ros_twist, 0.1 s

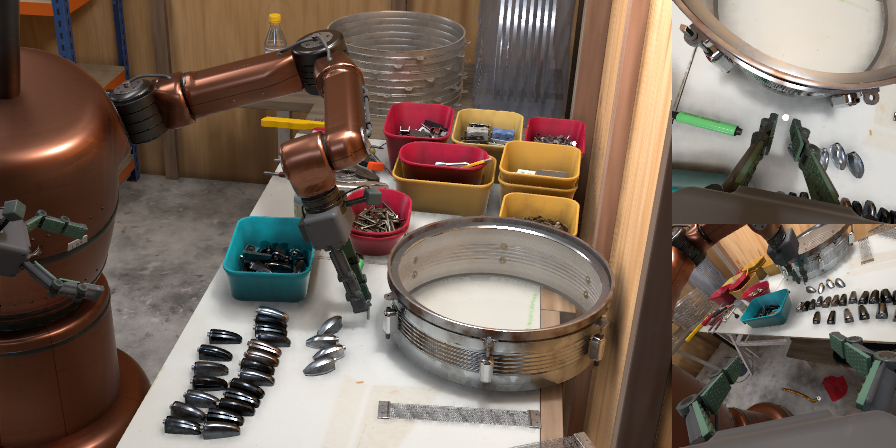R 534 -6 148, 8 87 -48, 95 -22 -23, 138. L 727 389 45, 24 25 -94, 71 -70 0, 24. Camera 1869 -444 941, -73 50 -47, 56 83 0

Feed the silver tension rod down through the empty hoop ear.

right_twist: {linear: {x: 0.000, y: 0.000, z: 0.000}, angular: {x: 0.00, y: 0.00, z: 0.00}}
right_gripper: {position: 0.138}
left_twist: {linear: {x: 0.002, y: 0.001, z: -0.005}, angular: {x: 0.00, y: 0.00, z: 0.00}}
left_gripper: {position: 0.000}
